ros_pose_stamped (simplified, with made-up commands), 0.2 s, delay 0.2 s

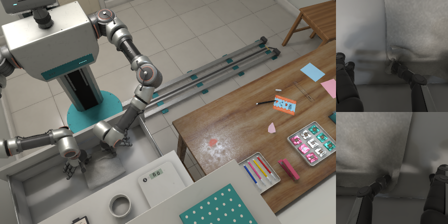R 505 -160 619, 2 0 -100, 12 -99 1, 83, tips 0 -11 145, 23 100 132, 0 89 139, -23 99 132. L 505 5 621, 2 -2 -100, -10 -99 2, 83, tips 0 11 145, 23 -100 131, 0 -90 139, -23 -100 131. Base. Camera 1050 30 1857, -42 25 -87, 51 86 1
right_pose: {position: {x: 0.5045, y: -0.1604, z: 0.6194}, orientation: {x: 0.998, y: 0.061, z: 0.011, w: 0.003}}
right_gripper: {position: 0.0832}
right_thumb: {thumb_x: 0.0000, thumb_y: -0.0115, thumb_z: 0.1450}
right_index: {index_x: 0.0230, index_y: 0.0998, index_z: 0.1317}
right_middle: {middle_x: 0.0000, middle_y: 0.0894, middle_z: 0.1387}
right_ring: {ring_x: -0.0230, ring_y: 0.0989, ring_z: 0.1317}
left_pose: {position: {x: 0.5051, y: 0.0054, z: 0.6213}, orientation: {x: 0.999, y: -0.052, z: 0.009, w: 0.009}}
left_gripper: {position: 0.0827}
left_thumb: {thumb_x: 0.0000, thumb_y: 0.0105, thumb_z: 0.1450}
left_index: {index_x: 0.0230, index_y: -0.0997, index_z: 0.1311}
left_middle: {middle_x: 0.0000, middle_y: -0.0899, middle_z: 0.1387}
left_ring: {ring_x: -0.0230, ring_y: -0.1000, ring_z: 0.1312}
base: {forward: 0.0000, left: 0.0000, turn_left: 0.000}

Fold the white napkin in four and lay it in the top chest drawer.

right_pose: {position: {x: 0.5043, y: -0.1616, z: 0.6158}, orientation: {x: 0.998, y: 0.061, z: 0.009, w: 0.005}}
right_gripper: {position: 0.0831}
right_thumb: {thumb_x: 0.0000, thumb_y: -0.0112, thumb_z: 0.1452}
right_index: {index_x: 0.0230, index_y: 0.1023, index_z: 0.1293}
right_middle: {middle_x: 0.0000, middle_y: 0.0890, middle_z: 0.1389}
right_ring: {ring_x: -0.0230, ring_y: 0.0992, ring_z: 0.1323}
left_pose: {position: {x: 0.5038, y: 0.0127, z: 0.6200}, orientation: {x: 0.999, y: -0.052, z: 0.008, w: 0.009}}
left_gripper: {position: 0.0819}
left_thumb: {thumb_x: 0.0000, thumb_y: 0.0099, thumb_z: 0.1448}
left_index: {index_x: 0.0230, index_y: -0.1000, index_z: 0.1309}
left_middle: {middle_x: 0.0000, middle_y: -0.0900, middle_z: 0.1386}
left_ring: {ring_x: -0.0230, ring_y: -0.0994, ring_z: 0.1315}
base: {forward: 0.0000, left: 0.0001, turn_left: 0.000}
